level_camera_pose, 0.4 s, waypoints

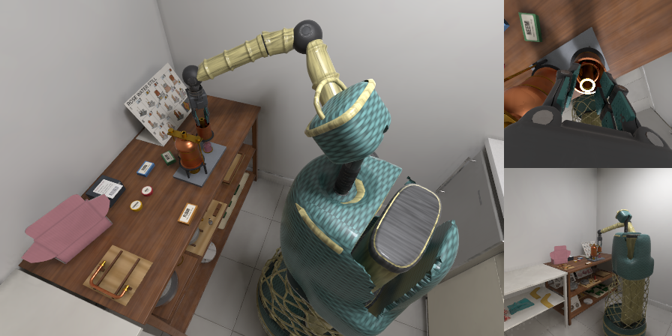R -258 845 988, 0 100 0, 92 0 40, 38. Base. Camera 1091, -1 78 62, 100 1 0
R435711497500600500592500540038 B500500500

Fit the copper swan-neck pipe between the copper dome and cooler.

R435682497500600500592500540038
